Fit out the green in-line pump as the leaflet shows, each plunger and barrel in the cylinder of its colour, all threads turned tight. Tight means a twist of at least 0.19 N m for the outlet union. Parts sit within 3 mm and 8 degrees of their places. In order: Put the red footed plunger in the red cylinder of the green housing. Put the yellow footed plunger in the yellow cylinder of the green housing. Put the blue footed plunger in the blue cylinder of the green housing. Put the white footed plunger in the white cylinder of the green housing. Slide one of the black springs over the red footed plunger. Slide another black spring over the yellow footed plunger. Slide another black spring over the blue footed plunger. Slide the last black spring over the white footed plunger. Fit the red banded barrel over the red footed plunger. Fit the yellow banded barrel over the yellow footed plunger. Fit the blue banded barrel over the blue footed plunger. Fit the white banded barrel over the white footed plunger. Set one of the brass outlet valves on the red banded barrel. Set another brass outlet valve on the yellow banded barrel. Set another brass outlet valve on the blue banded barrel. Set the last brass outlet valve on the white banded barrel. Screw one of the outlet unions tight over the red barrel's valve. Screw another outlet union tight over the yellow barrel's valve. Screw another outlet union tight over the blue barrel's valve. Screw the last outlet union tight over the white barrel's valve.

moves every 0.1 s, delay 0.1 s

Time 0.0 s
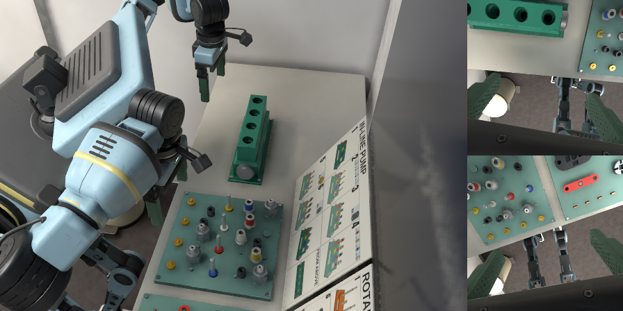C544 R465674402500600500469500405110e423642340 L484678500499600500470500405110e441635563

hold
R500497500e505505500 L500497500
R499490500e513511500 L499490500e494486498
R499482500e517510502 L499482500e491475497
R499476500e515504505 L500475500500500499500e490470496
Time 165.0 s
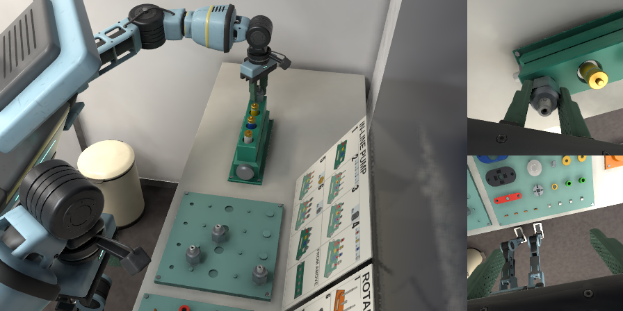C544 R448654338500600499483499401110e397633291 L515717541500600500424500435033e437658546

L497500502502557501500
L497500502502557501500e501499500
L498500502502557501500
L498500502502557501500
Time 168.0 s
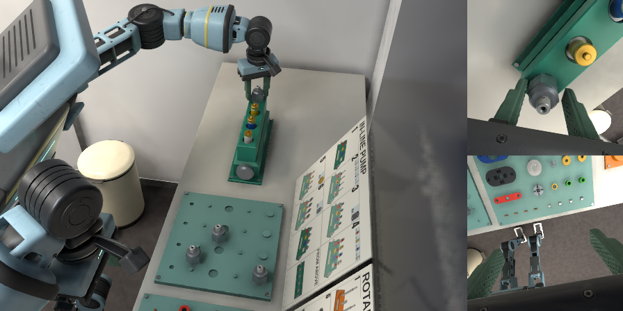C544 R448654338500600499483499401110e397633291 L514717541499600502409500459046e437658546

L500500500500444500500
L500499500500444499500
L499500500500444499500
L500500500500444499500
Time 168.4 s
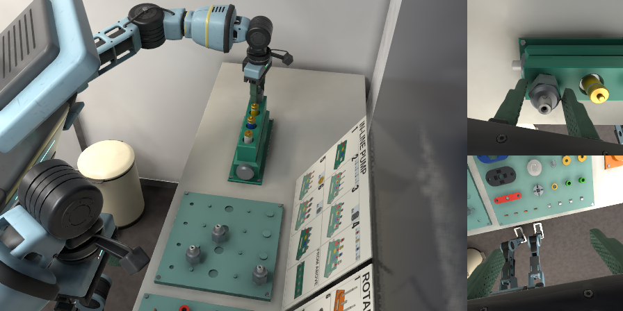C544 R448654338500600499483499401110e397633291 L514717541499600502469502405046e437658546

L500500500500444499500e501497500
L500500500500444499500
L500499500500444499500
L500500500500444499500
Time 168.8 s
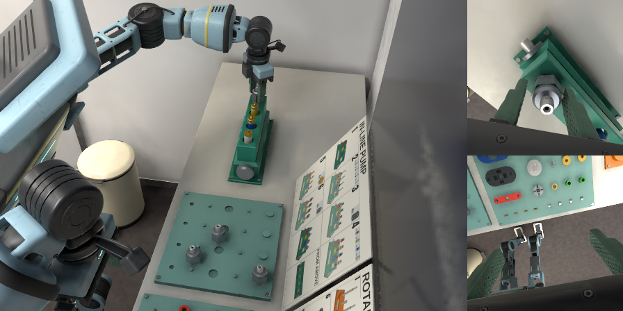C544 R448654338500600499483499401110e397633291 L514717541499600502550503413046e437657546

L500501500500444499500e500497500
L500501500500444499500
L500499500500444499500
L500500500500444499500
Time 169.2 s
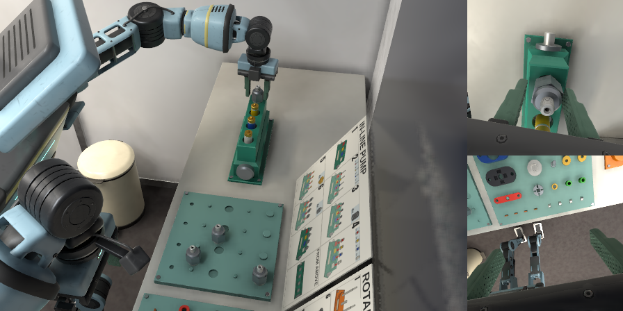C544 R448654338500600499483499401110e397633291 L514717541499600502598501479046e437657546

L500500500500447499500e501498500
L500500500500452499500
L500499500500465499500
L500500500500483500500
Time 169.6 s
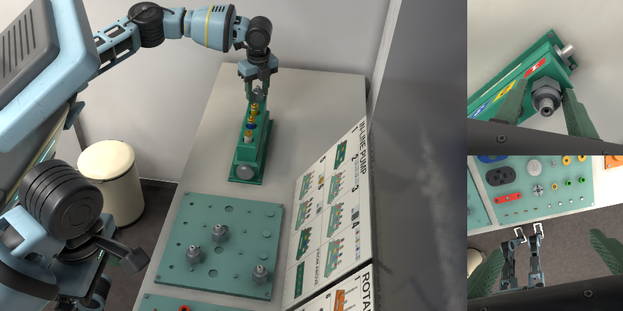C544 R448654338500600499483499401110e397633291 L514717541499600503584500554046e437657546

hold
hold
hold
L500500500500501500460
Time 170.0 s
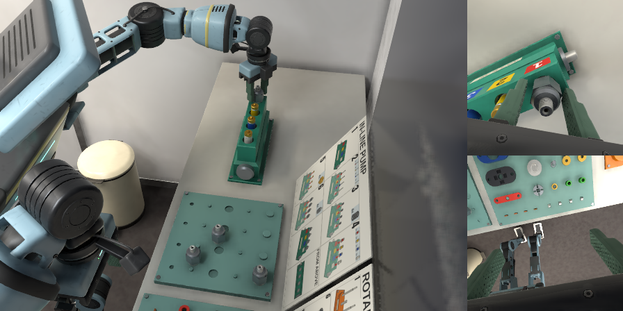C544 R448654338500600499483499401110e397633291 L514717541499600503575499566046e438657546

L500500500500501500460
L500500500500500500460
hold
L499500499500510500500
